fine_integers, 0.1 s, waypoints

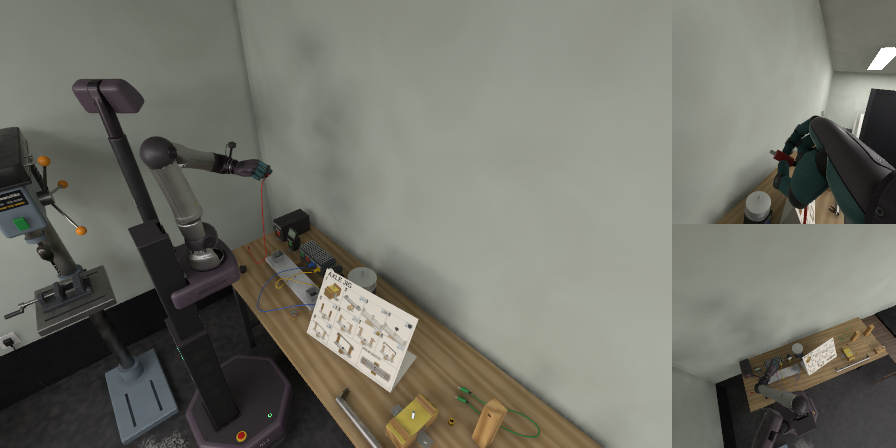R 399 58 591, 68 -34 -65, 17 -79 59, 1, tips 17 35 105, 19 57 107, 6 45 63, -10 43 56, -22 42 51. Base. Camera -166 -1117 1229, 50 65 -57, 78 -62 -3
39876,5790,59090,24021,5185,8816,54,1727,3515,10532,1855,5670,10738,601,4468,6290,-979,4282,5555,-2196,4198,5069,0,0,0

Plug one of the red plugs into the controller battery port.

40666,1192,51059,24205,4221,8956,0,2098,5529,9327,2352,3572,9049,602,4475,6290,-1000,4223,5614,-2142,4155,5078,-12,65,0
